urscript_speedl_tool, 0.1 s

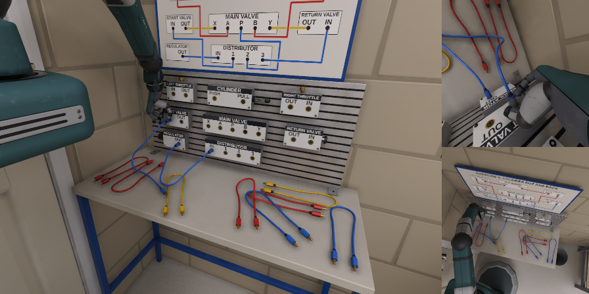R -211 292 940, 61 77 17, -79 59 18, 3, tips 20 35 105, 18 60 108, 6 45 62. Camera 466, 1 39 92, 100 -2 0

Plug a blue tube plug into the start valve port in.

speedl(in_tool([0.099, 0.018, -0.098, -0.02, -0.06, -0.07]), a=5)
rq_move(244)
set_thumb([0.000, 0.000, 0.000])
set_index([0.000, 0.000, 0.000])
set_middle([0.000, 0.000, 0.011])
